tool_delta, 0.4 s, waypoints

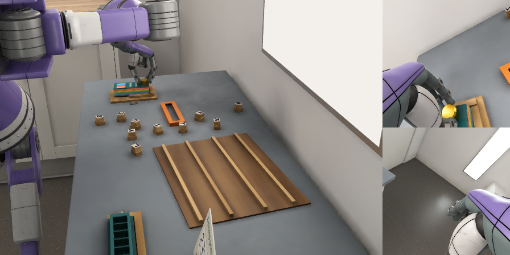R -513 251 656, 0 100 0, 18 0 -98, 96, tips 15 -12 123, 21 106 124, 4 106 125, -13 107 122. L -163 477 1357, 0 100 0, -89 0 -46, 17, tips 15 -30 124, 24 -63 126, 5 -61 125, -10 -43 56. Base. Camera 532, -1 43 90, 100 3 0

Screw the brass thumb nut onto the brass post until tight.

R500500500 L500500500500499527484t496472489i497517494m500511495r500500500 B500500500
